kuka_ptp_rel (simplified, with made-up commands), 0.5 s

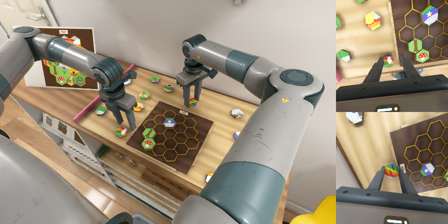R joints 89 14 -97 80 -91 82 1, 668 -21 63, 1 0 -100, -91 42 -1, 45. L joints 83 41 -93 133 -100 87 91, 435 159 62, 0 -1 -100, -2 -100 1, 56. Torso joints 729. Base. Camera 120 -238 674, 55 35 -76, 49 -87 -4

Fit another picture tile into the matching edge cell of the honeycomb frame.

R: PTP_REL {A1 -0.71, A2 -4.67, A3 -0.61, A4 11.44, A5 -2.41, A6 -0.27, A7 20.16}
R: GRIP(34.8)
L: PTP_REL {A1 -0.70, A2 17.94, A3 -0.22, A4 -4.39, A5 0.15, A6 -3.51, A7 -23.46}
SET_torso({t1 2.4})
